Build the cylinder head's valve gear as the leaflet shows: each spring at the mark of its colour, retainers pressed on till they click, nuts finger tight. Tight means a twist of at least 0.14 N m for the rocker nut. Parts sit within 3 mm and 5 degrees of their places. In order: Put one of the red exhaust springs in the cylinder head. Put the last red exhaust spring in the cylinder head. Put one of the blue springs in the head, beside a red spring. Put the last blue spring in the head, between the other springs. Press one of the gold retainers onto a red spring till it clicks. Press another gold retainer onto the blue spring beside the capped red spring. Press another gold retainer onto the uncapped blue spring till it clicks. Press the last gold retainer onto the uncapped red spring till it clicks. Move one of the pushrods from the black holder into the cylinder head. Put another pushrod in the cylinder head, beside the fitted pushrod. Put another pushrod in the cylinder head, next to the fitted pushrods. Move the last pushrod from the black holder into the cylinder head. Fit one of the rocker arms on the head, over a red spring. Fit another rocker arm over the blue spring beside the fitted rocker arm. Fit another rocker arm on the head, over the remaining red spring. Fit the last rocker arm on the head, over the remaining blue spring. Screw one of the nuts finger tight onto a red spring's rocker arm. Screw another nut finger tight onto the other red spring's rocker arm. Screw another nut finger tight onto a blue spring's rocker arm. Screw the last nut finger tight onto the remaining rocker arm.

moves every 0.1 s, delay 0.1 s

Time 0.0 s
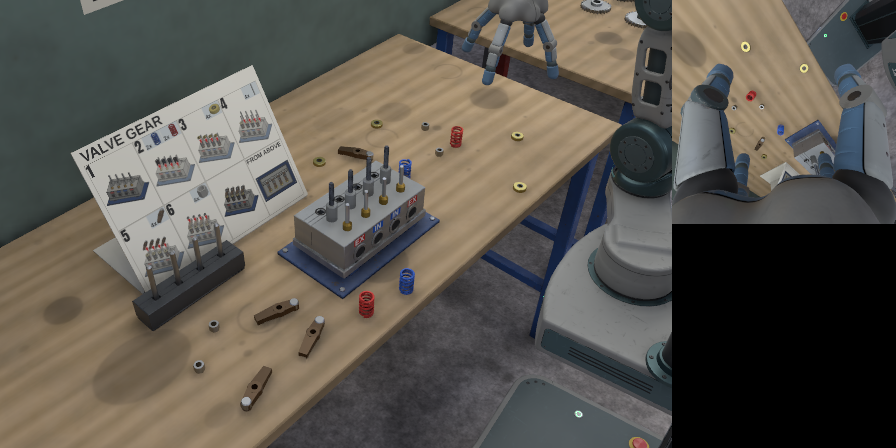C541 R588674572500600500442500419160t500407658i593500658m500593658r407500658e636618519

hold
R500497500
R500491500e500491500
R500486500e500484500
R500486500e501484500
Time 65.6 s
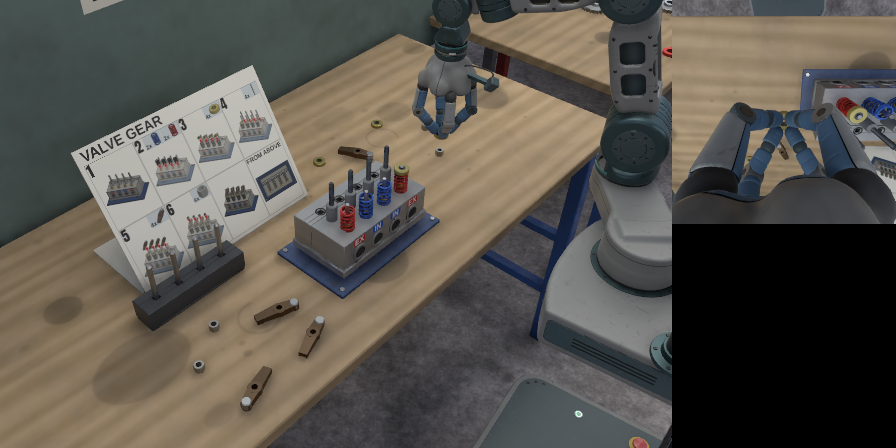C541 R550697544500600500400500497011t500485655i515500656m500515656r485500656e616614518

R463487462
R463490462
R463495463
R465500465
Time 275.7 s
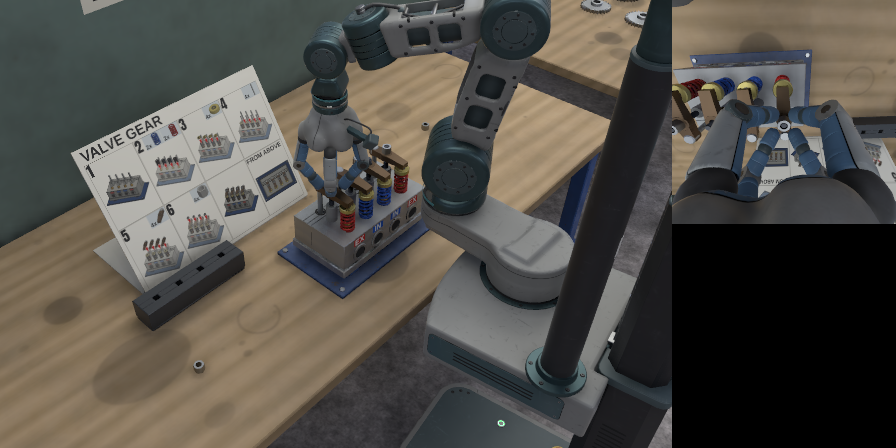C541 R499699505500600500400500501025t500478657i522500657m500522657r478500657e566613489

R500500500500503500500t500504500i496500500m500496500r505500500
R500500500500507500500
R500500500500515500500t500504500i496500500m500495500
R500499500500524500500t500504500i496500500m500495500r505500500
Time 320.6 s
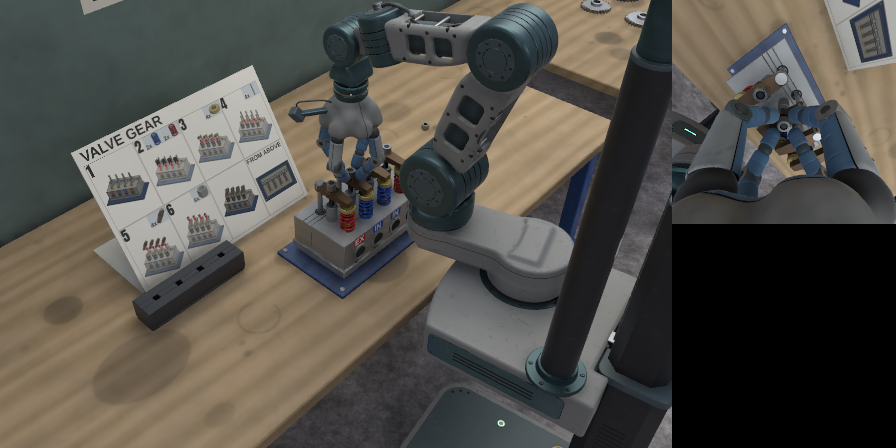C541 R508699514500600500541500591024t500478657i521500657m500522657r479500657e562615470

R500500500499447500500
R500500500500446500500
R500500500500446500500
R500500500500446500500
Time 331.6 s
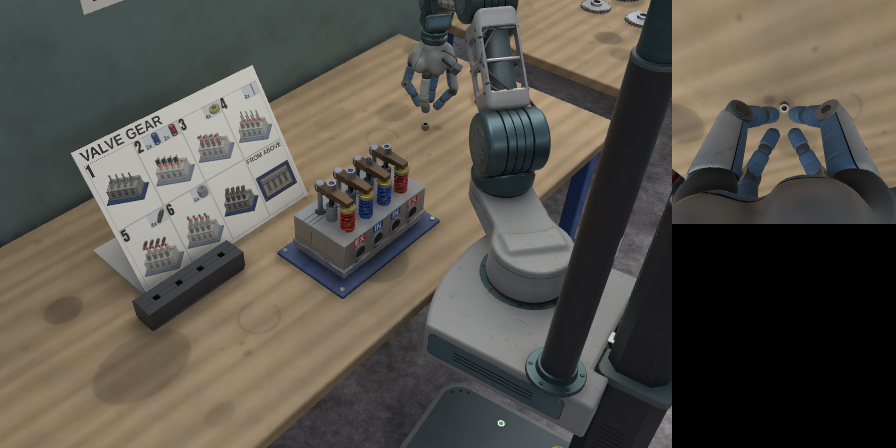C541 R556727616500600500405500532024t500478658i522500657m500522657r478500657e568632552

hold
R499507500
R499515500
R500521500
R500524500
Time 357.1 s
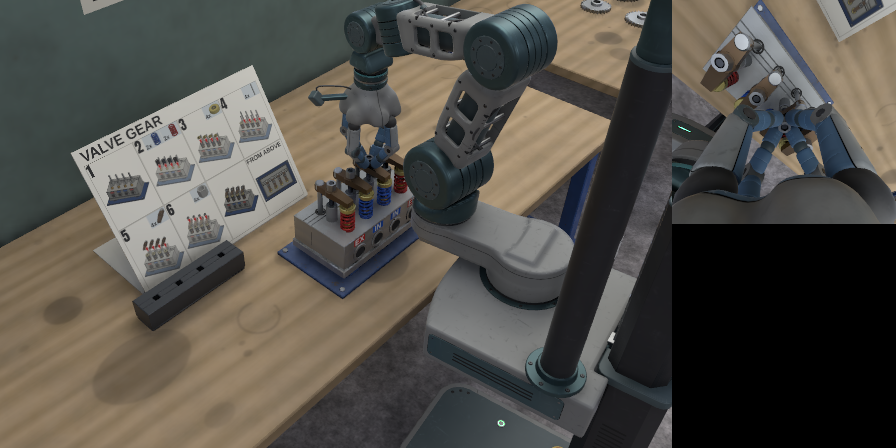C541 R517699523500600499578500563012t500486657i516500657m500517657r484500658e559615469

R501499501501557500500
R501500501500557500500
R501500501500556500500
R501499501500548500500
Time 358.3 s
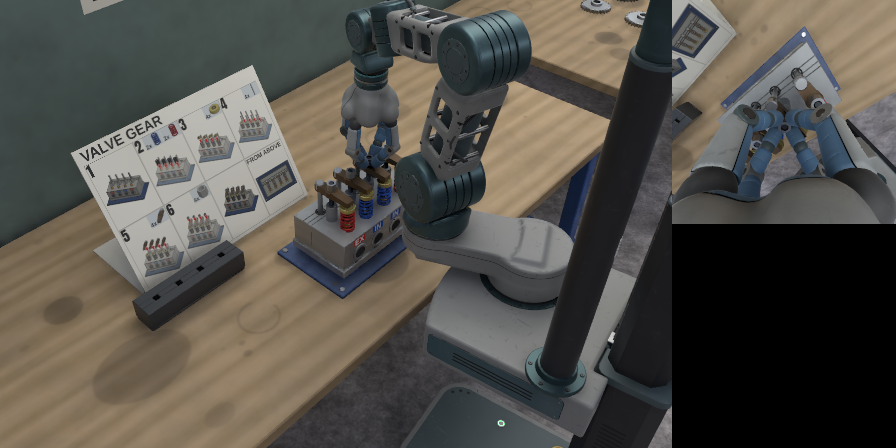C541 R517699524500600500580500440012t500486657i516500657m500517657r484500658e551613464

R501499500500482500500t500499500i501500500m500501500r499500500
R501500500500471500500t500497500i503500500m500503500r497500500
R501500500500458500500t500495500i505500500m500505500r495500500
R500500500500448500500t500493499i506500500m500506499r495500499e514502508
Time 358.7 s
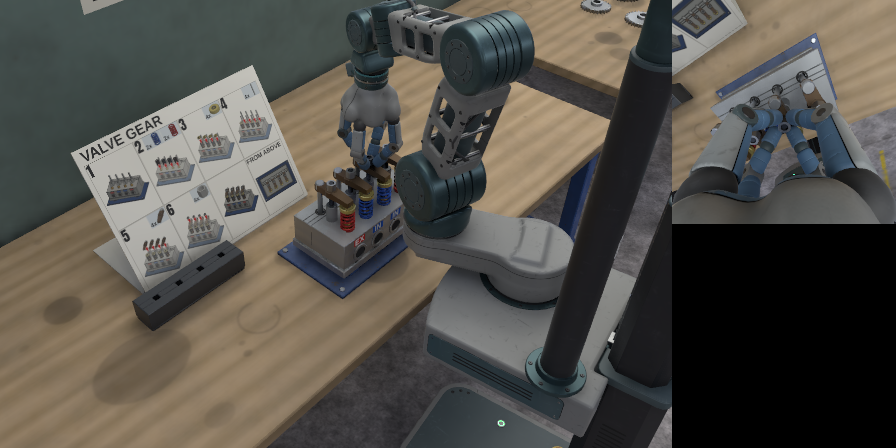C541 R517699524500600500593500463016t500483658i517500657m500519658r482500658e552614464

R500500500500443500500t500494499i504500500m500503499r497500499
R500500500500443500500t500497500m500501500
R500500500500443500500m500499500
R500500500500443500500t500501500
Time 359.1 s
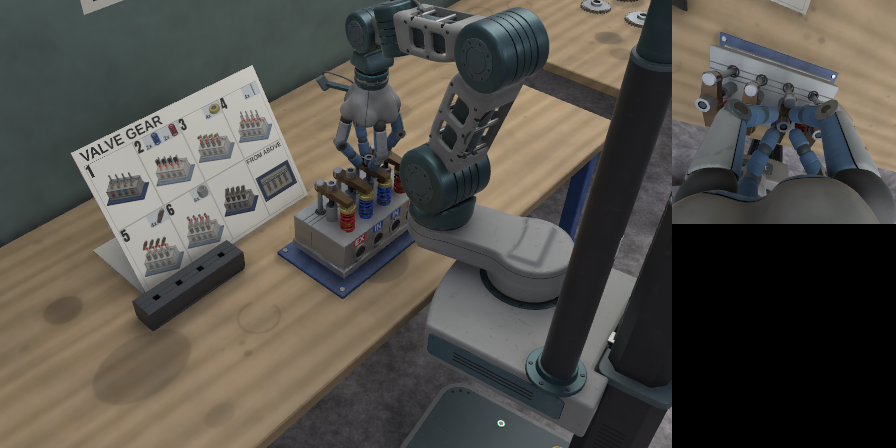C541 R517699524500600500585500552028t500477657i522500657m500523657r478500657e559615469

R500500501500443500500
R500500500500443500500t500501500
R500500500499443500500
R500500500499443500500
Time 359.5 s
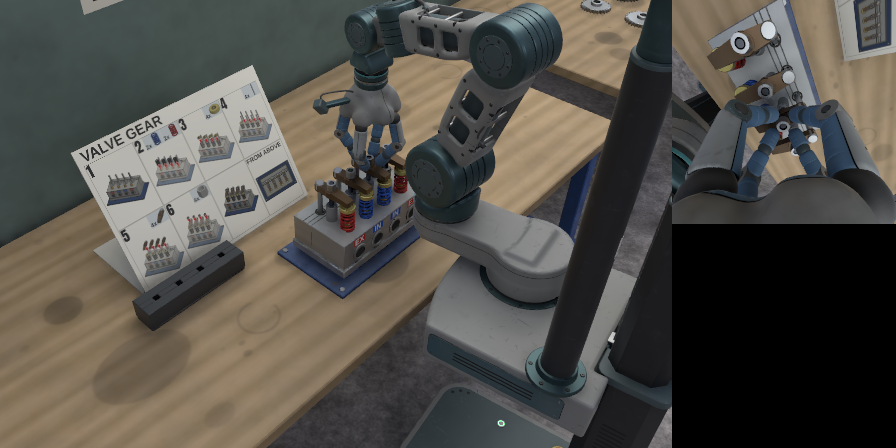C541 R517699524500600500527500596026t500477657i522500657m500522657r478500657e564615472

R500499500500443500500
R500499500500443500500
R500500500500443500500
R500500501500443500500
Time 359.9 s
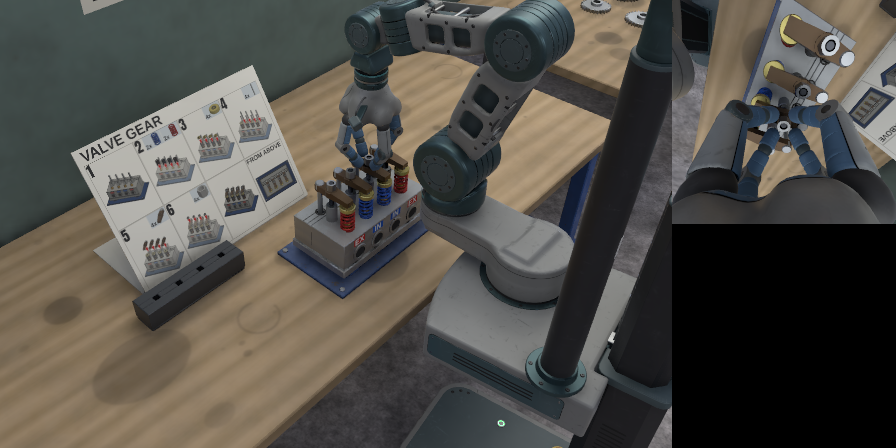C541 R517699524500600500444500583026t500478658i522500657m500522657r478500657e570615478

R500500500500443500500
R500500500499444500500
R500500500499444500500
R500500500500443500500
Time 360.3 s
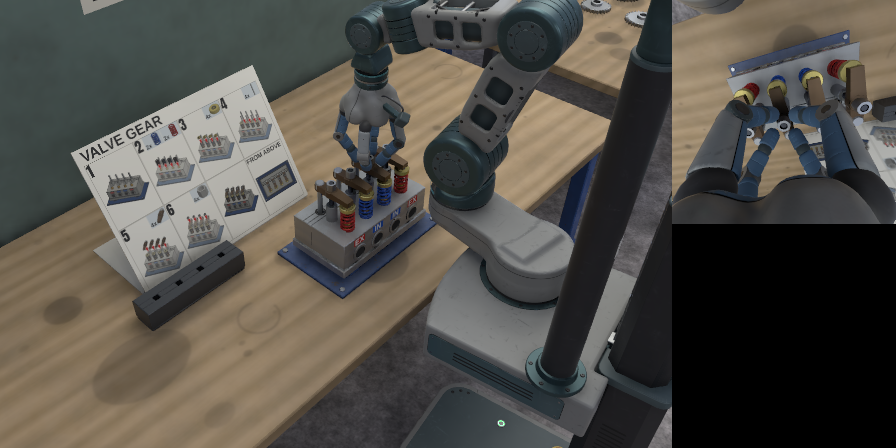C541 R517699524500600500401500512026t500478658i522500657m500522657r478500657e574615485

R500500500500443500500
R500500500500443500500
R500500500500443500500
R500499500500443501500
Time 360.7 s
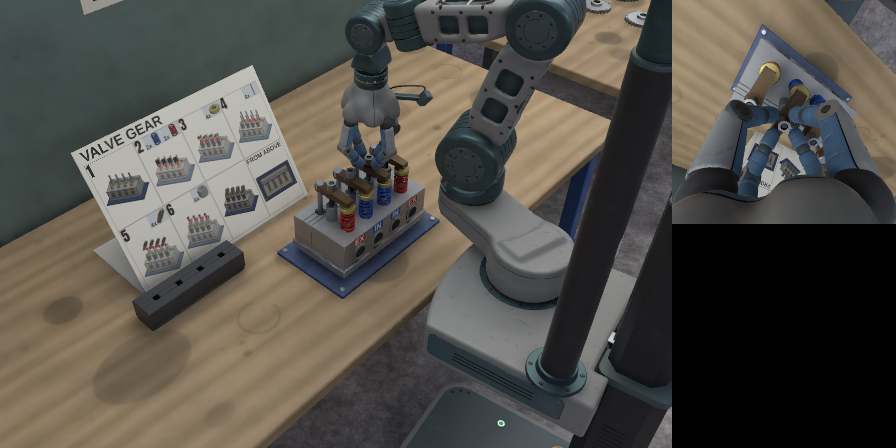C541 R517699524500600500434500425026t500478658i522500657m500522657r478500657e578614493

R500500500500443501500
R501500500500443500500
R500500500500443500500
R500500500500445500500
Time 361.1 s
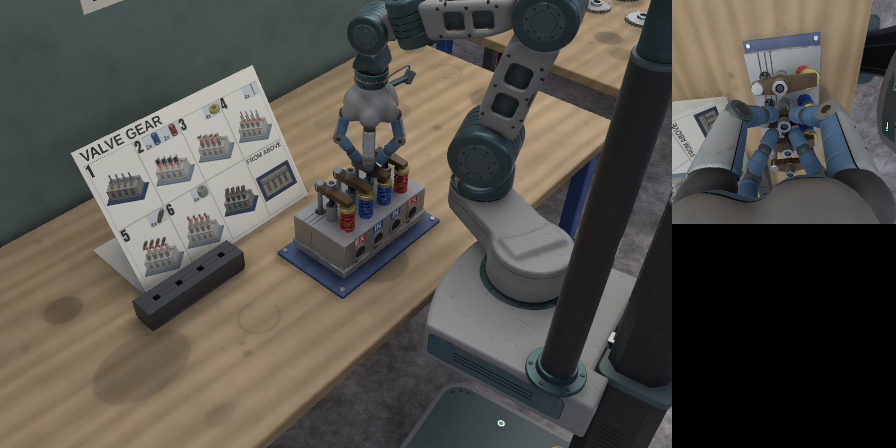C541 R517699524500600500504500400026t500478658i522500657m500522657r478500657e580613496

R500500500500453500500
R500500500500464500500
R500500500500479501500
hold
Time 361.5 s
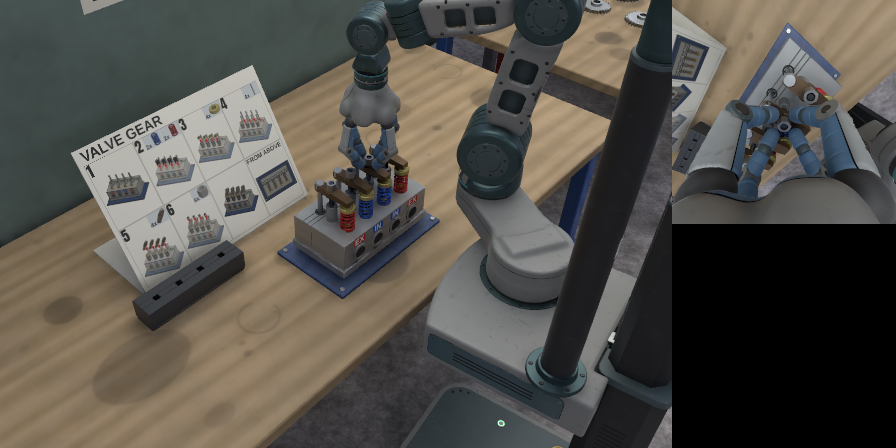C541 R517699524500600500568500427026t500478658i522500657m500522657r478500657e581613499

hold
hold
R500500500500504500500t500505500i495500500m500496500r504500500
R500500500500508500500
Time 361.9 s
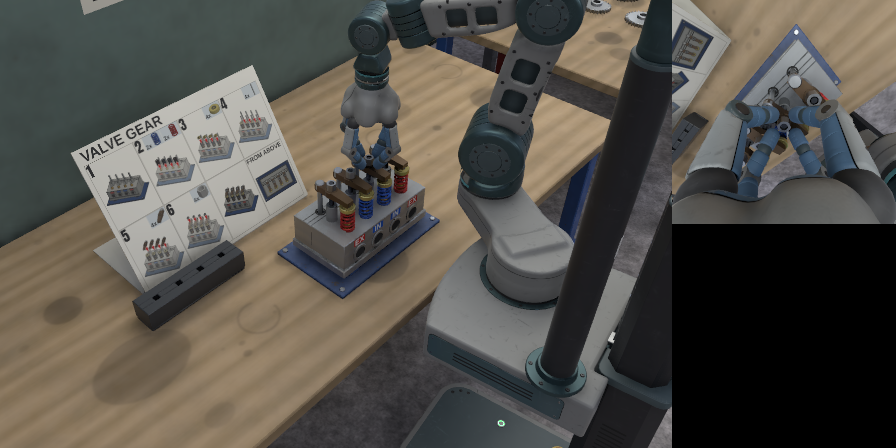C541 R517699524500600500572500431026t500478658i522500657m500522657r478500657e582613499

R500500500500517500500t500505500m500496500r504500500
R500500500500528500500t500505500i495500500m500495500r504500500
R500500500500541500500t500505500i495500500r504500500
R500500500500551499500t500500499i495500500m500501500r504500500
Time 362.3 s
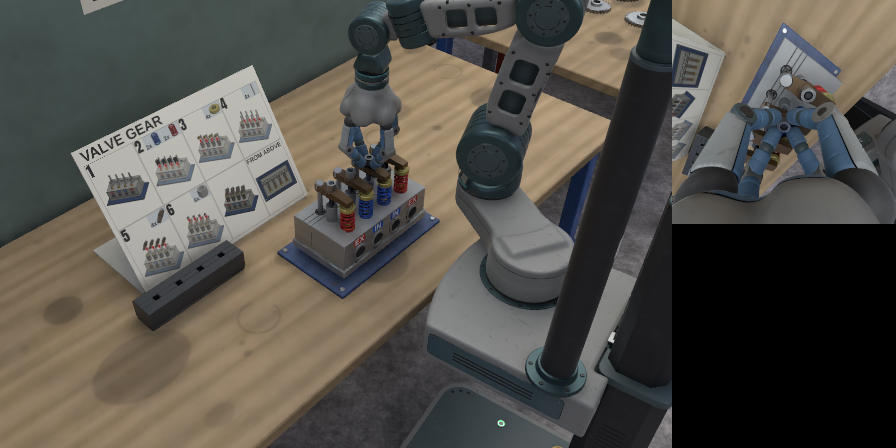C541 R517699524499600500552500415017t500483658i518500658m500518657r482500657e581613498

R500500500500556499500t500503498i497500498m500496498r502500499
R500500500500558500500t500507496i491500495m500490495r508500496
R500500500500558500500t500511495i486500492m500484492r513500493
R499500500500557500500t500512494i484500491m500483491r514500492
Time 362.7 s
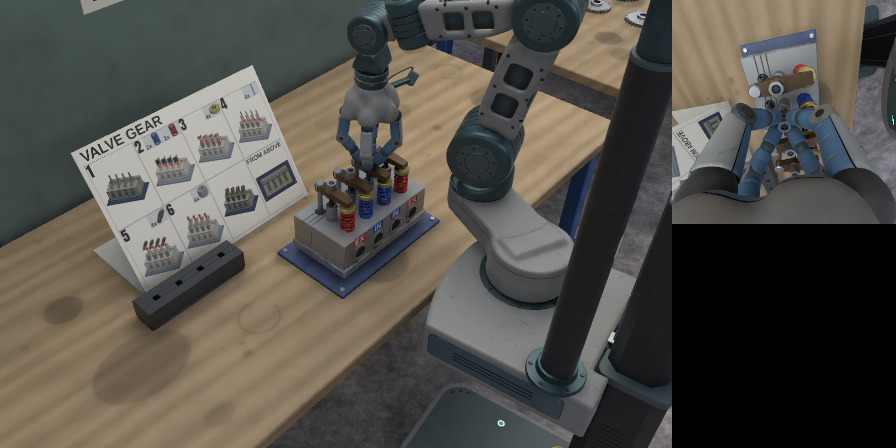C541 R517699524500600500474500403016t500484658i516500658m500518658r483500657e580614495

R499499500500557500500t500511495
R499499500500557500500
R499499500500557500500m500484492
R499499500500557500500
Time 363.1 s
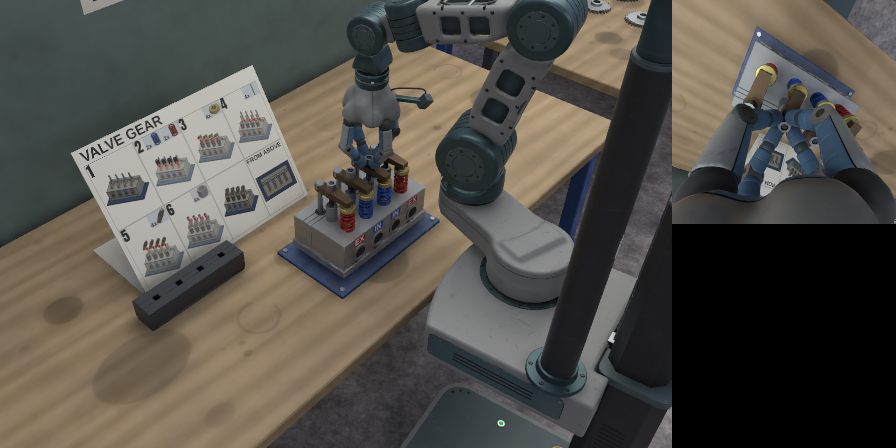C541 R517699524500600500406500467014t500484657i516500657m500517657r484500657e577615488

R499499501500557500500
R499499501500557500500
R499499501500557500500
R499499501500557500500
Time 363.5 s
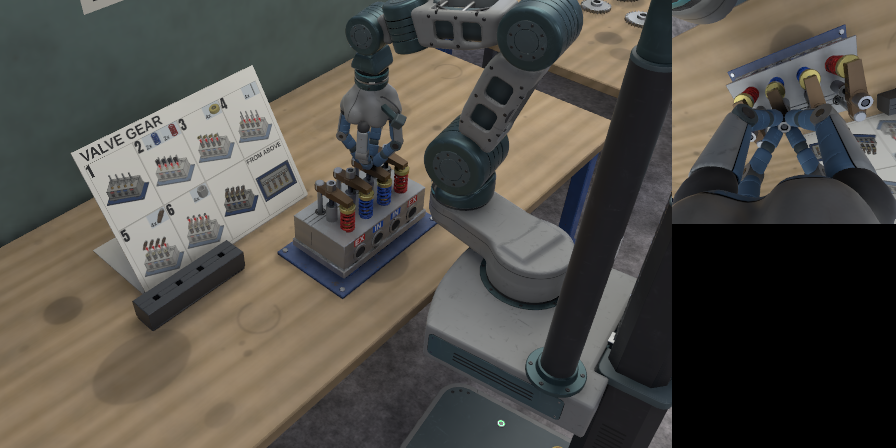C541 R517699523500600500409500540014t500484657i515500657m500517657r484500657e574615483

R499499501500557500500
R499499501501557500500
R500499501501558500500
R500499501500558500500
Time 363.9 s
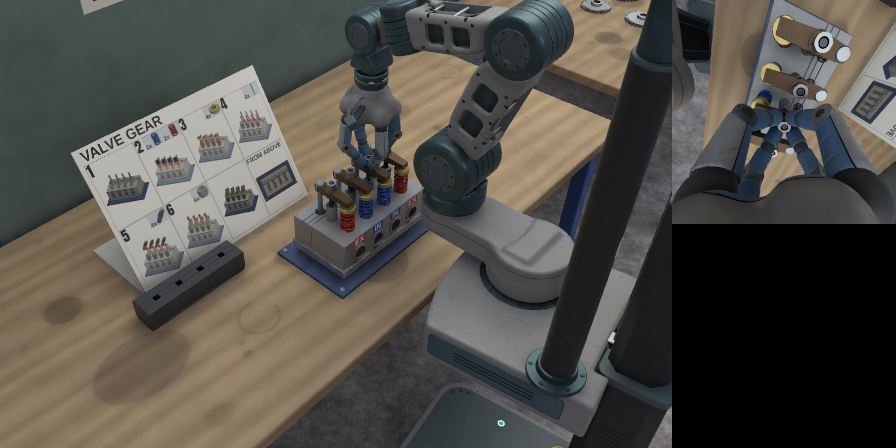C541 R517699523500600500471501596014t500484657i515500657m500517657r484500657e568615477

R500499501500557500500
R500499501501557500500
R500499501501557500500
R500499501500557500500
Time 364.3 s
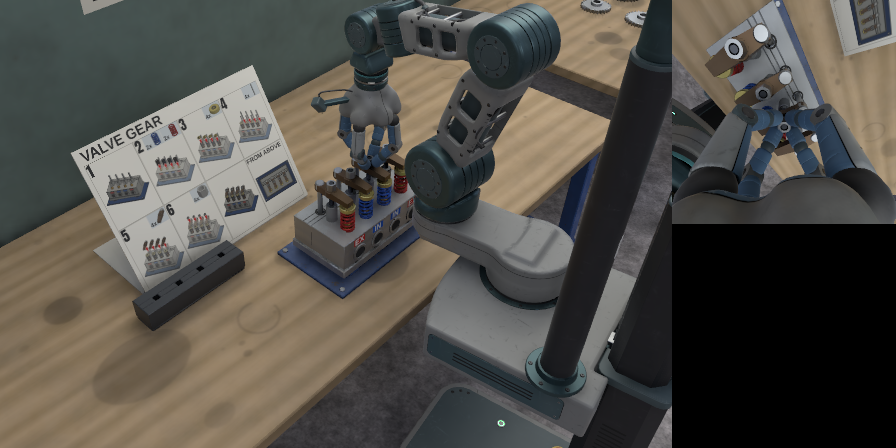C541 R517700523500600500563500578014t500484657i515500657m500517657r484500657e560615469

R501499501500557500500
R501498501500557500500
R501498500500557500500
R501499500501556499500
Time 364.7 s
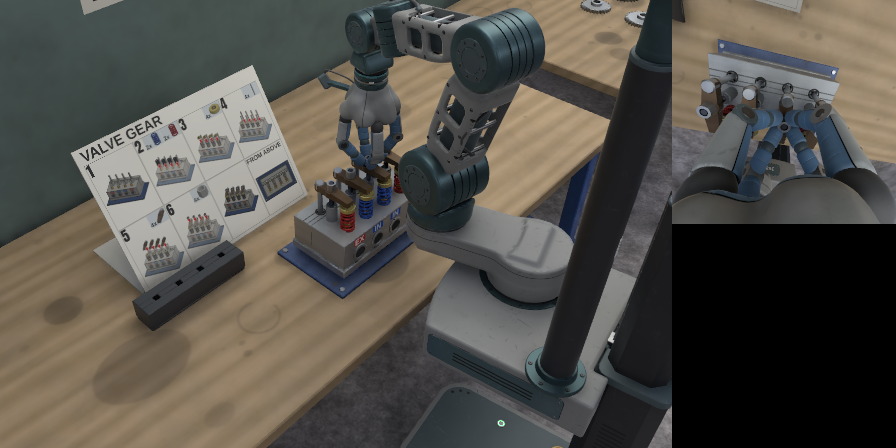C541 R517700524500600499600500503014t500484658i515500657m500517657r484500657e554614465

R501498500501548499500
R501498500500536500500
R501498500500520500500
R500498500500507500500
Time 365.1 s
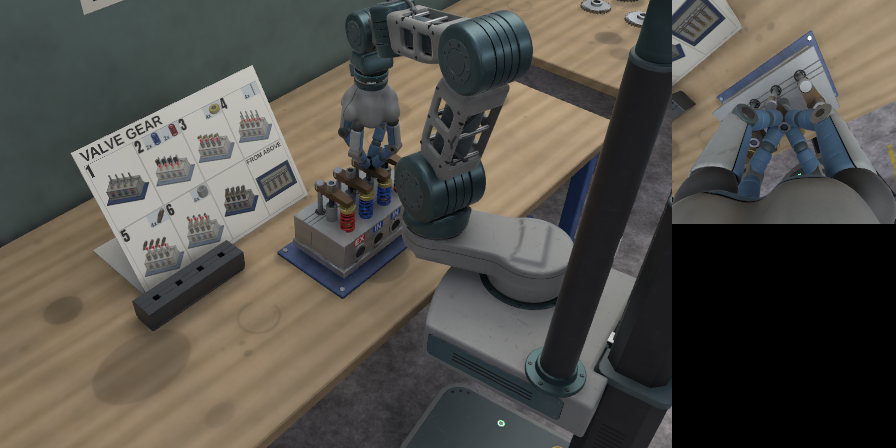C541 R517700524500600500584500446014t500484658i515500657m500517657r484500657e551613464

hold
hold
hold
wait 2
R501497500
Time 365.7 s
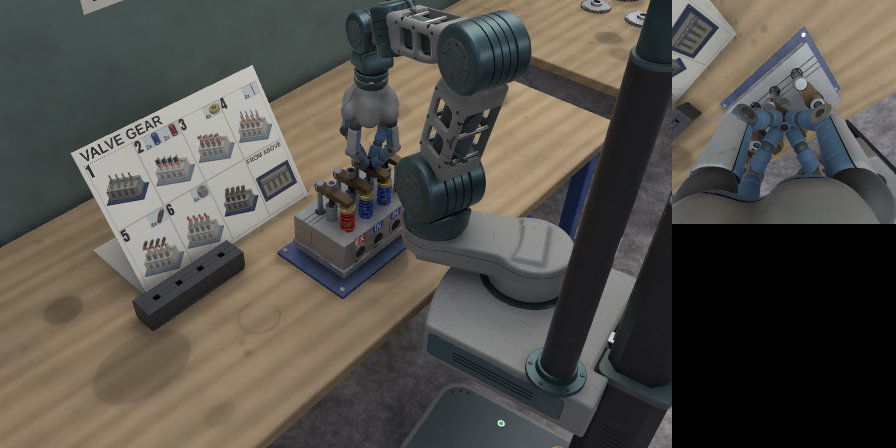C541 R517699524500600500580500441014t500484658i515500657m500517657r484500657e551613464

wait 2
R500497500500497500500t500505498i493500497m500491496r507500497
R500497500500492500500t500501500i501500500m500501500r501500500
R501497500500483500500t500498500i502500500m500502500r498500500e507502502
R500498500500473500500t500496500i504500500m500504500r496500500
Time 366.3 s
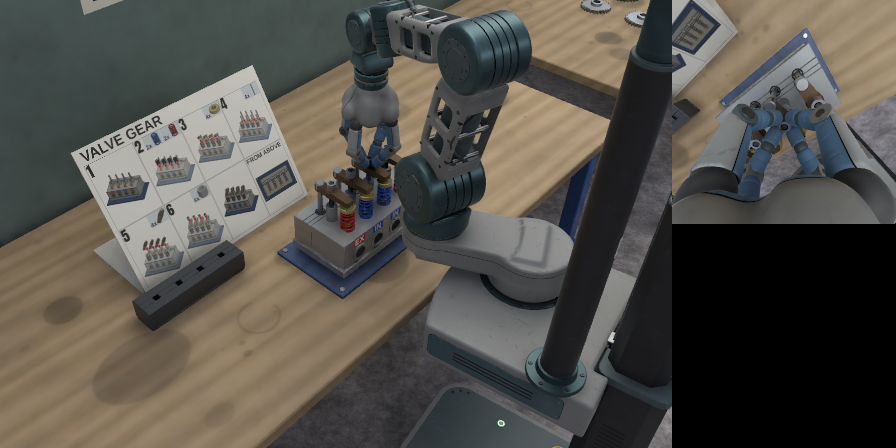C541 R517699524500600500584500445015t500484658i516500658m500518658r483500657e551613464

R501499500500461500500t500495499i504500499m500504499r496500499
R500500499500451500500m500502500
R500500500500446500500m500501500
R500500501500445500500t500499500
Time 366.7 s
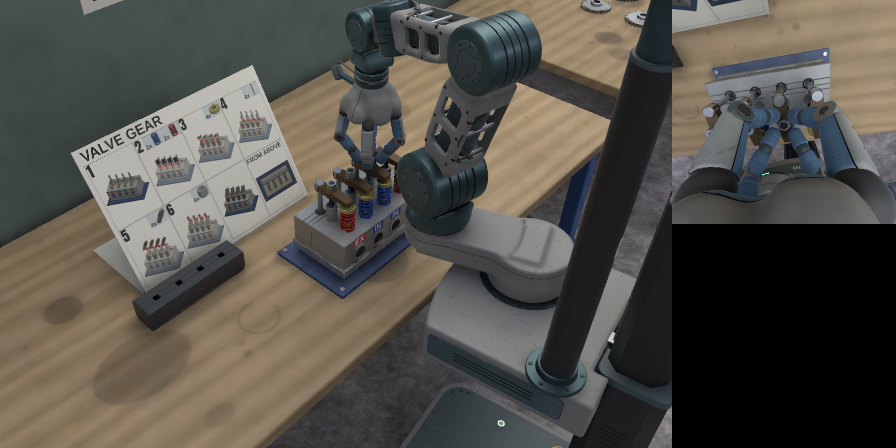C541 R517699524500600500600500498024t500479657i520500657m500522657r479500657e555614465

R500500500500445500500
R500500499500445500500i501500501r499500501
R501500500500445500500e516501513
R501500501499445500500
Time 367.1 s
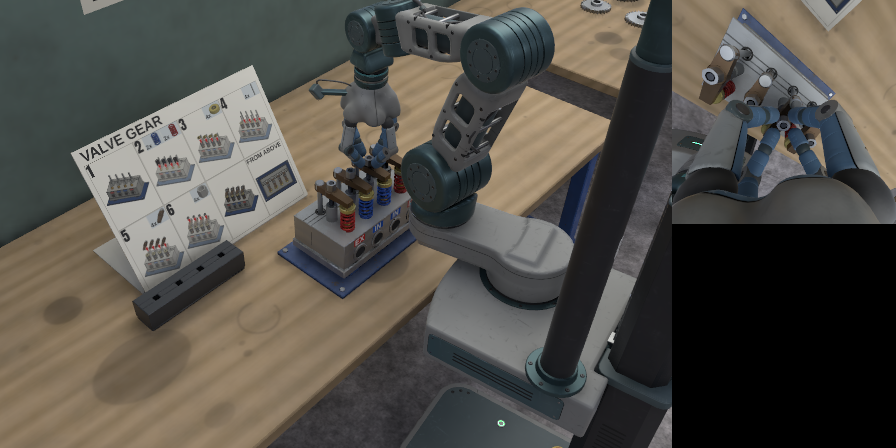C541 R517699524500600501561500579025t500478657i521500657m500522657r478500657e562615470

R500500501499445500500
R500500499500445500500
R500499499500445500500
R500499500500445500500
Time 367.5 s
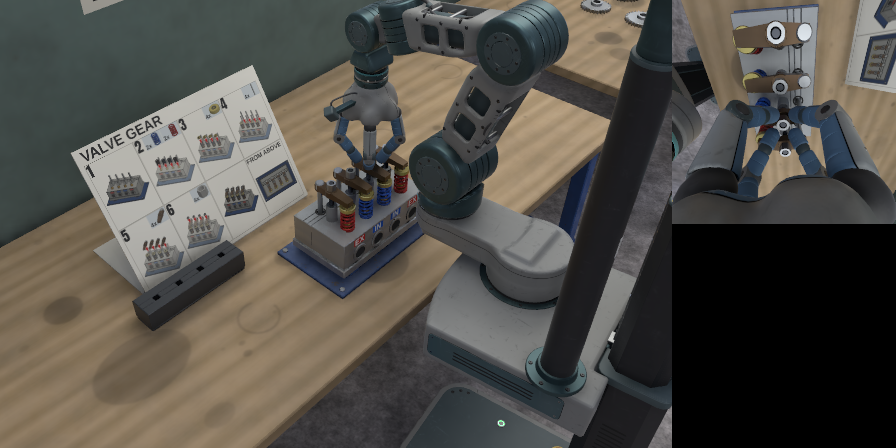C541 R517699524500600500493500600025t500478657i522500658m500522657r478500658e567615475

R500500501500445500500
R500500500500446500500
R500500500500454500500
R500500500500465500500
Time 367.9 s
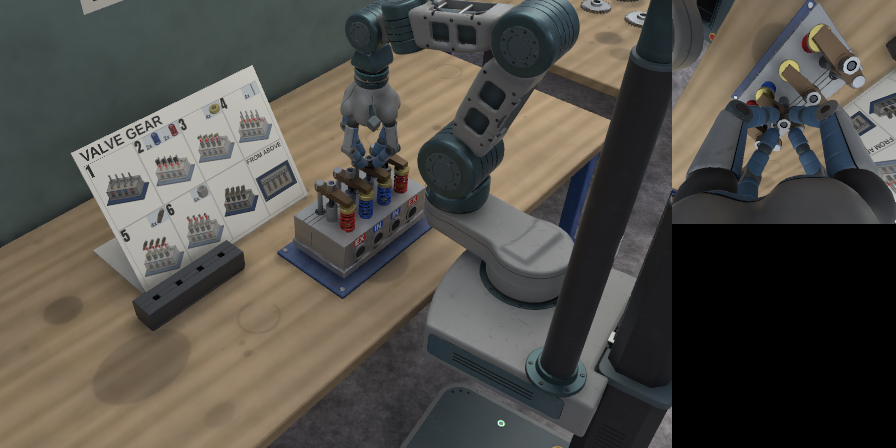C541 R517698524500600500416500555025t500478657i522500658m500522657r478500658e573615482

R500500500500481500500
R500500500500494500500
hold
hold
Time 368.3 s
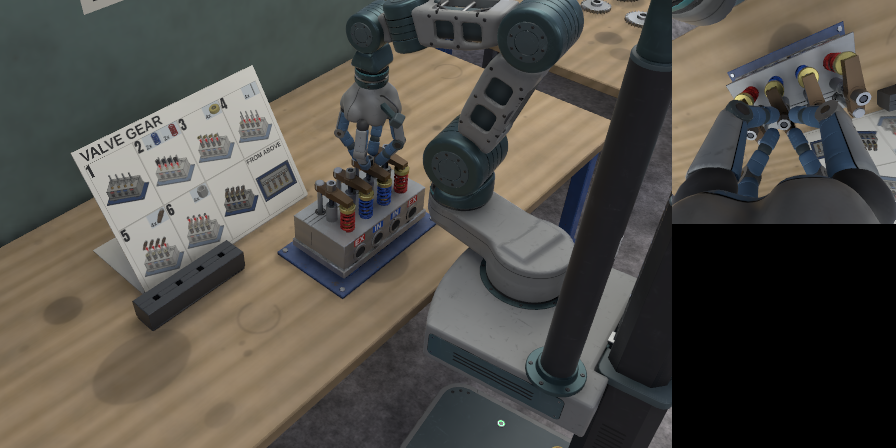C541 R517699524500600500406500533025t500478657i522500658m500522657r478500658e574615483

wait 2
R500501500
hold
R500501500
hold
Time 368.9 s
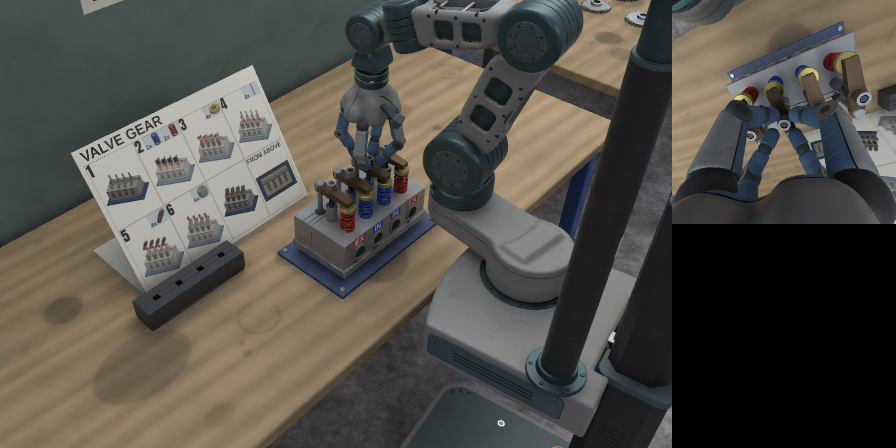C541 R517699524500600500406500533025t500478657i522500658m500522657r478500658e574615483

hold
R500500500500502500500t500505500i494500500m500495500r505500500
R500500500500507500500
R500500500500516500500i494500500m500495500r505500500
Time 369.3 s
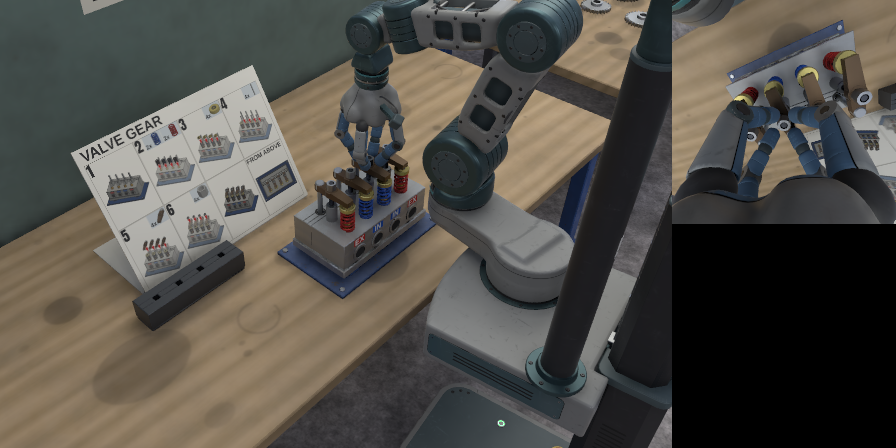C541 R517699524500600500407500538019t500482657i519500658m500519658r481500658e574615483

R500500500500526500500t500505500m500495500r505500500
R500500500500538500500t500499500i499500499m500495500r505500500
R500500500500547500500m500500499r503500500
R500501500500551500500t500504497i492500496m500494496r505500497
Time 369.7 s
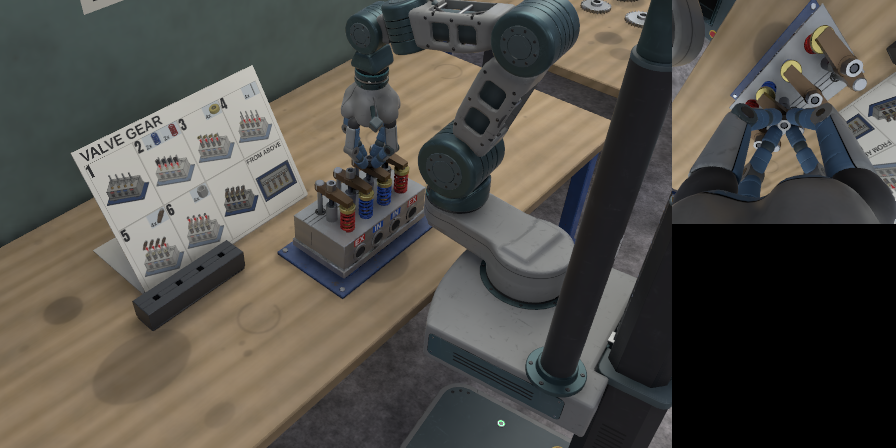C541 R517699524500600500440500580017t500481658i518500658m500517659r484500659e570615479

R500501500500553500500t500509496i487500494m500489494r510500494
R500500500500553500500t500512495i484500493m500485493r513500492
R500499500500552500500
R500499500500545500500m500486493
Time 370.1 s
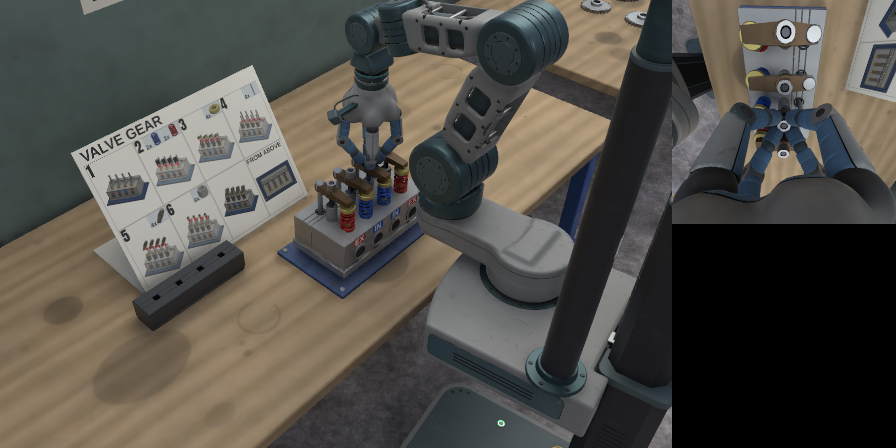C541 R517699524500600500515500599014t500483657i516500658m500516657r485500657e565615473

R500499500500537500500t500510495i486500493
R500499501500528500500
R500499500500520500500
R500499500500511500500
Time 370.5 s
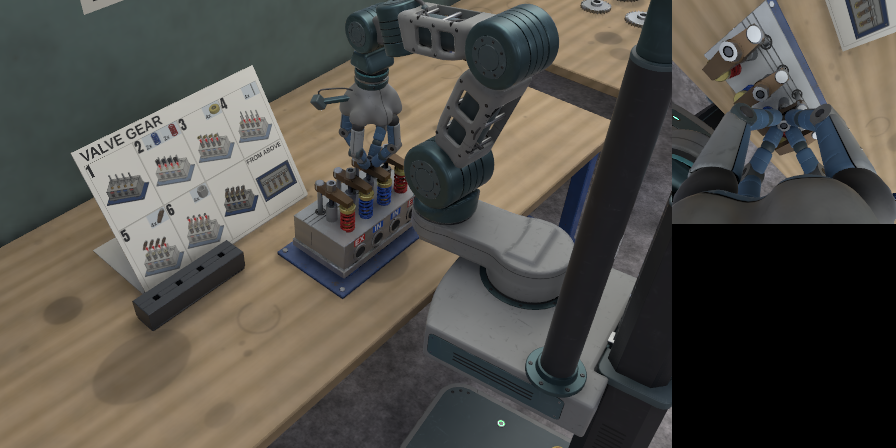C541 R517699524500600499553500584014t500483657i516500658m500516657r485500657e562615471

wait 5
R500499501
hold
hold
R500499501500502500500t500515492i479499488m500478487r521499488
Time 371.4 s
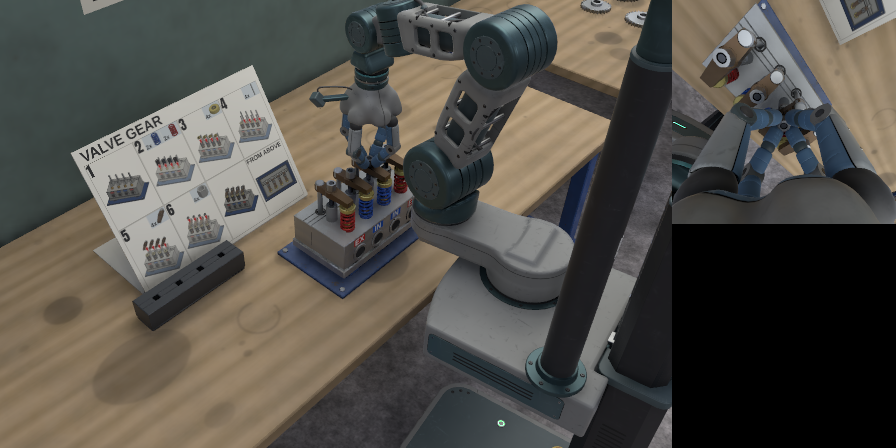C541 R517699524500600499558500581014t500483657i516500658m500516657r485500657e561615470

R500499501501504500500t500521487i470499480m500469479r529499480
R499498501501507500500t500522487i469499480r530499480
R500498501500510500500m500469479
R500498501500513500500i470499480r530499480
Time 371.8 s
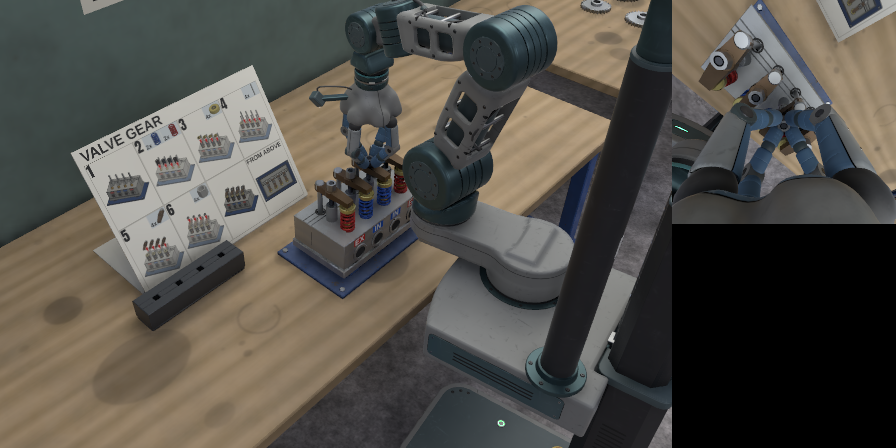C541 R517699524500600500565500576013t500484657i515500657m500516657r485500657e560615469

R500498501500516500500
R500498501500517500500e499501499
R500498501500517500500
R500498501500517500500
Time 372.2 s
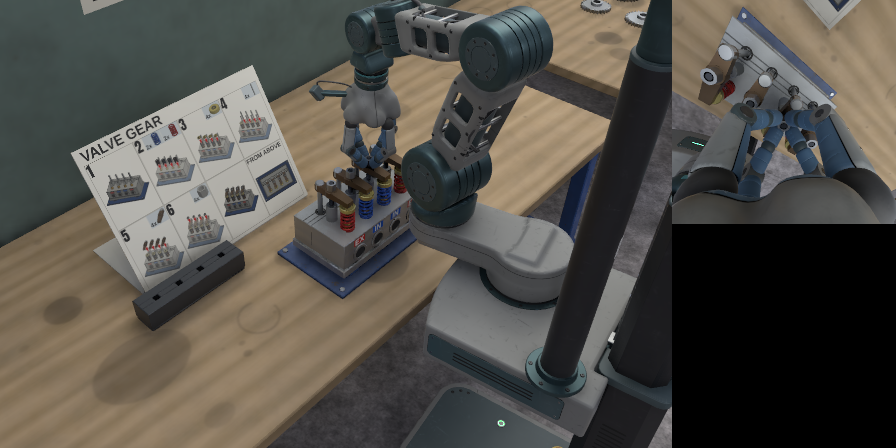C541 R517699524500600500579500562013t500484657i515500657m500516657r485500657e559615469

R500498501500518500500
R500498501500518500500
R500498501501517500500
R500498501501517500500
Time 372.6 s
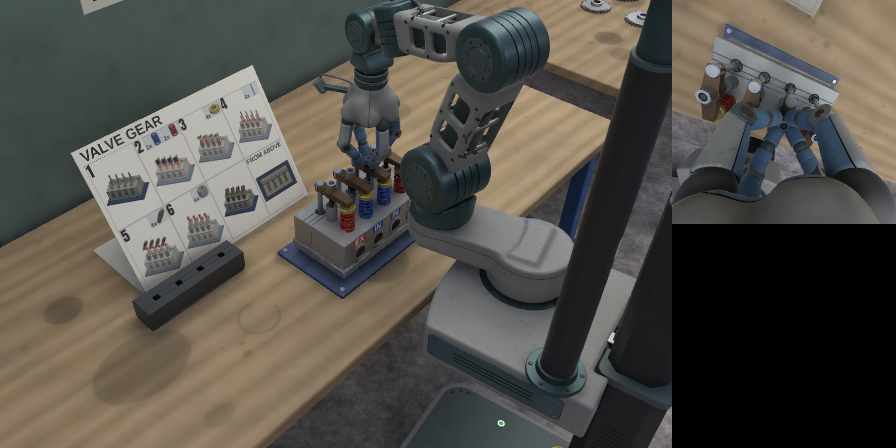C541 R517699524500600499592500539013t500484657i515500657m500516657r485500657e558615468

R500498501500518500500
R500498501500518500500
R500498501500517500500
R500498501500517500500
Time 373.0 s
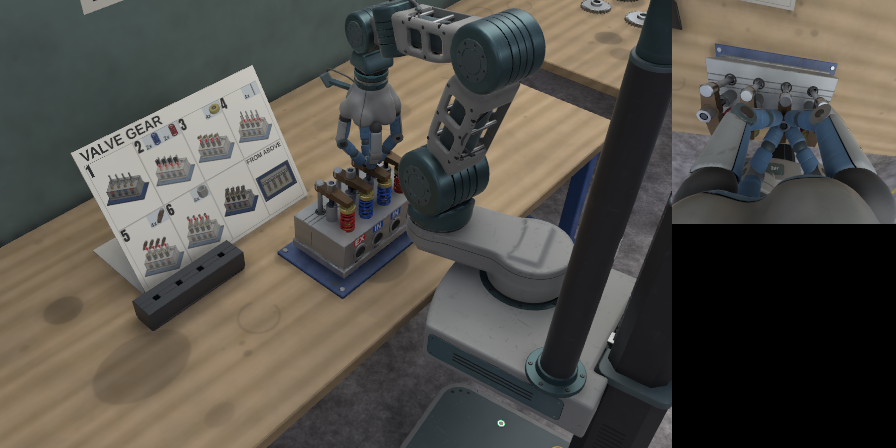C541 R517699524500600500599500515013t500484657i515500657m500516657r485500657e556614467

R500498501500518500500
R500498501501518500500
R500498500501518500500i470499480m500469479r531499479
R500498501500518500500
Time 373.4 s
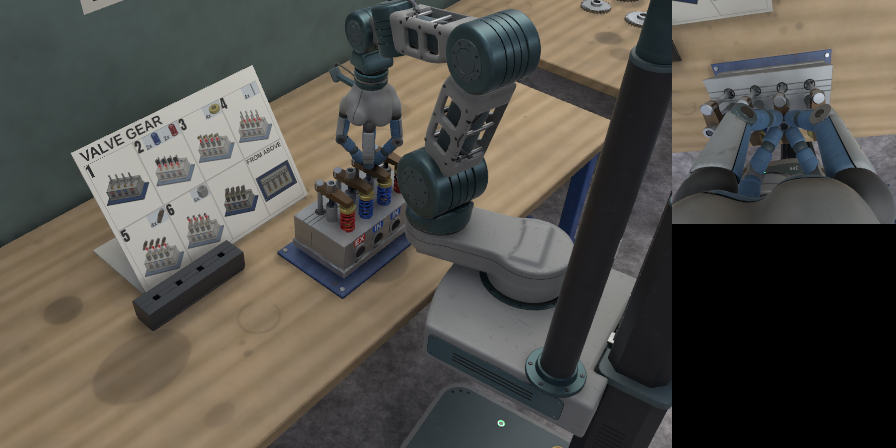C541 R517699524500600500599500489012t500485656i515500657m500516657r485500657e554614465

R500498501500517500500
R500498501500513500500
R500498500500508500500
R500498500500506500500
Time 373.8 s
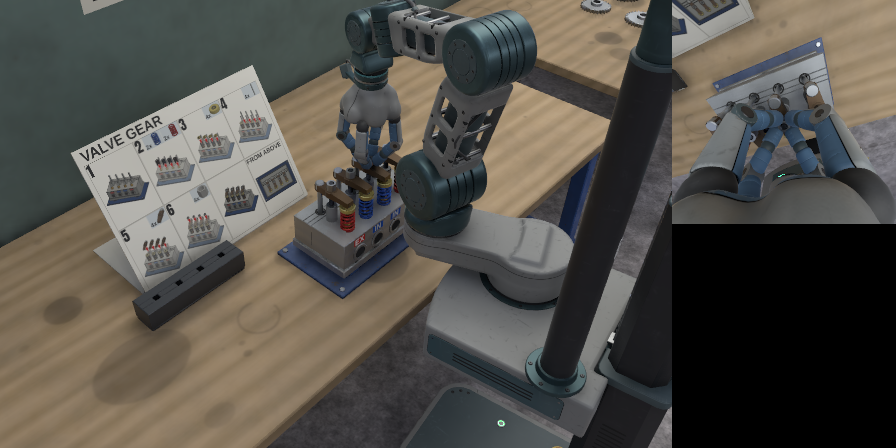C541 R517699524500600500594500466012t500485656i515500657m500516657r484500657e553614465

R500500500500499500500
hold
hold
R500500500500500500500
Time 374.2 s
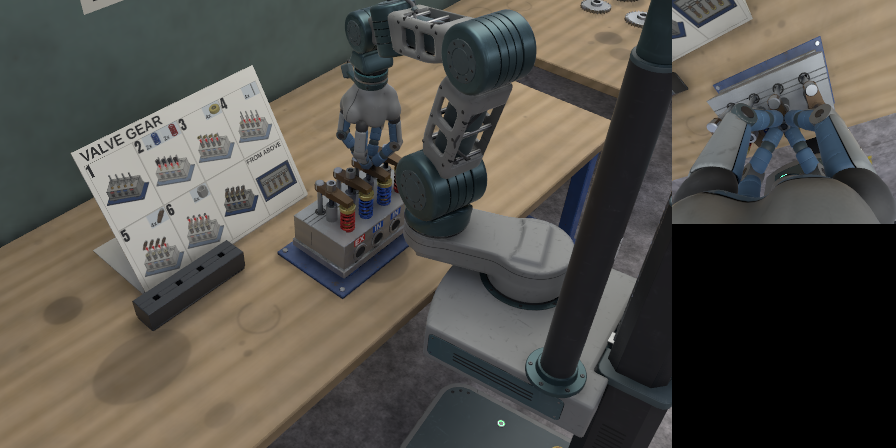C541 R517699524500600500594499466012t500485656i515500657m500516657r485500657e553614465

hold
R500499500t500512493i481499489m500480488r520499488
R500498500t500502499i497500498m500496498r504500498
Rt500498500i502500500m500502500r498500500
R500498500t500496500i504500500m500504500r496500500
Rt500496500i504500500m500504500r496500500
hold
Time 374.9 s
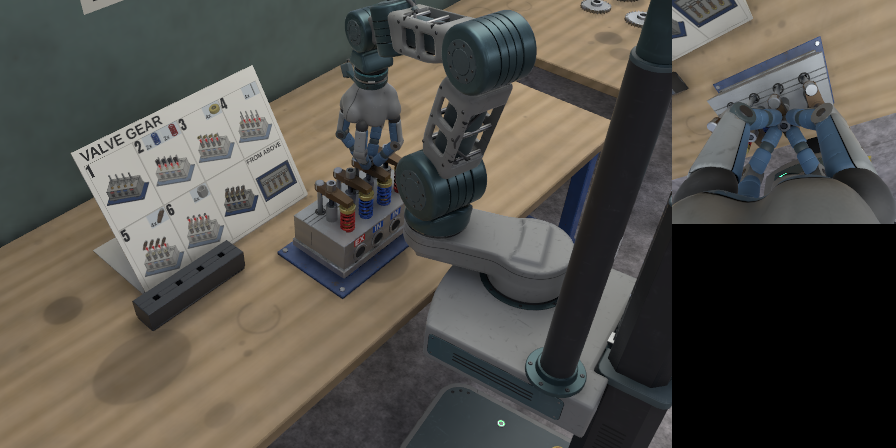C541 R517699524500600500594500466018t500482657i518500658m500519657r481500658e553614465

Rt500499500i503500500r498500500
Rt500499501m500501500r498500500
Ri502500500m500501500
Rt500498501
R500501500t500499500
hold
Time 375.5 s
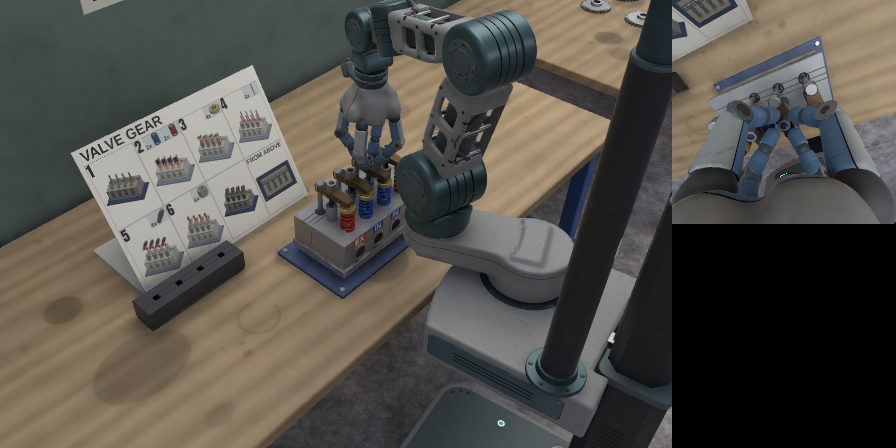C541 R517699524500600500594500466024t500479658i522500658m500522658r478500658e553614465

hold
hold
R501490500
R501481500
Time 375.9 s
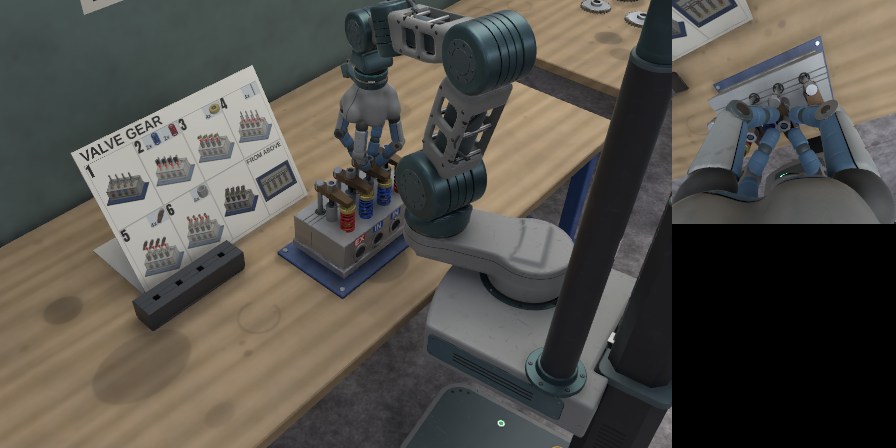C541 R517699524500600499594499466025t500478657i522500658m500522658r478500658e553614465

R500478500
R500480500500500500500
R500487500
hold
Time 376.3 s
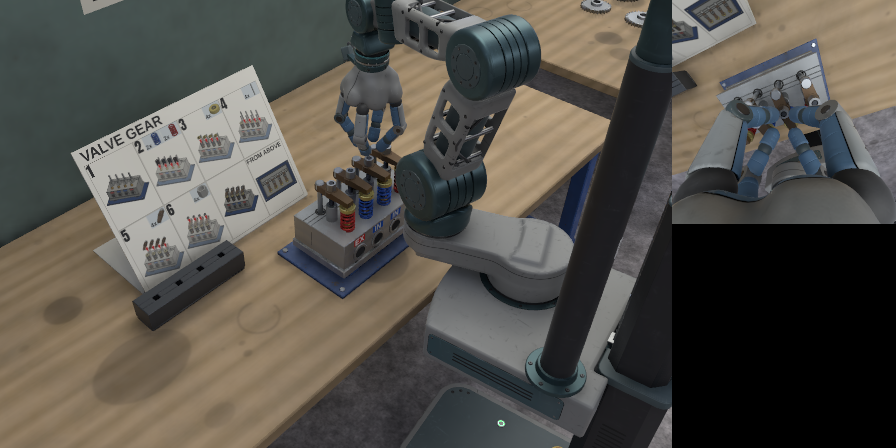C541 R517690524500600500594500466025t500478657i522500658m500522658r478500658e554615463

hold
R500501500500500500500
R500500500
R500498500t500494500i506500500m500506500r494500500
